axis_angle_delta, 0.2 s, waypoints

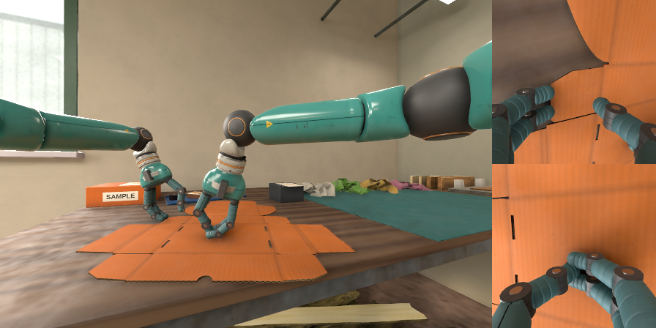R 550 79 16, 18 29 -94, 5 -96 -29, 0, tips 0 -2 143, 12 1 144, -12 0 142. L 664 219 27, 0 -42 -91, -1 -91 42, 40, tips 0 29 146, 12 -28 147, -12 -28 146. Base. Head 0 0. Camera 181 0 165, 100 0 0, 0 -100 0

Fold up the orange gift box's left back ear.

right position: -0.1 -0.1 -1.8; rotation: -0.90 0.44 -0.08 1.2; thumb: 0.0 1.8 -1.0; index: 0.0 -1.2 -0.7; middle: 0.0 -1.0 -0.4
left position: 0.1 -0.8 -0.1; rotation: 0.96 0.28 -0.10 0.5; gripper: 4.0; thumb: 0.0 0.0 0.0; index: 0.0 0.1 0.0; middle: 0.0 0.0 0.0
base: 0.0 0.0 0.0
